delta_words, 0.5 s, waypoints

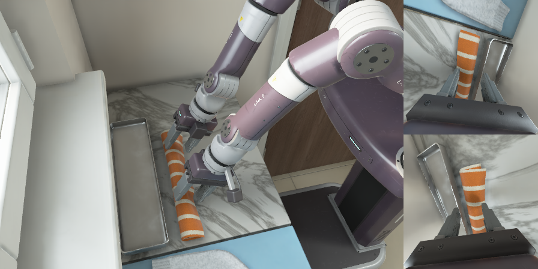R -60 707 557, -47 88 -10, 86 48 19, 50. L -28 706 407, -47 87 -12, -85 -49 -20, 50. Base. Camera 771, 0 77 64, 100 0 0

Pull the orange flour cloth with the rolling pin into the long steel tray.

R right 11 down 5 away 2 tipleft 1 L right 12 down 5 near 1 tipleft 1 B500500500
